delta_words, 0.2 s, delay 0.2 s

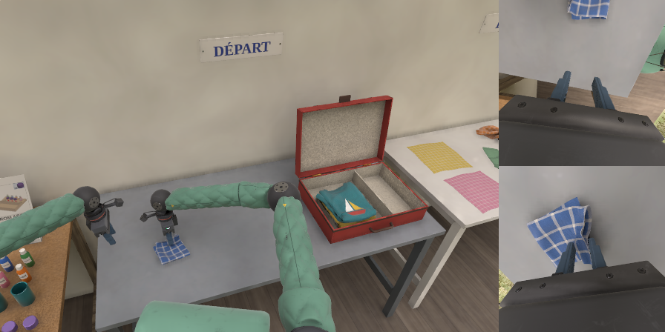R -325 1162 954, 5 99 -14, -37 15 92, 26. L -502 1010 840, 17 98 6, 32 0 -95, 41. Base. Camera 1192, 1 62 78, 100 -1 0

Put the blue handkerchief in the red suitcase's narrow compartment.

R right 13 up 52 near 30 tipaway 6 tipleft 4 open 15 L right 0 B500500500
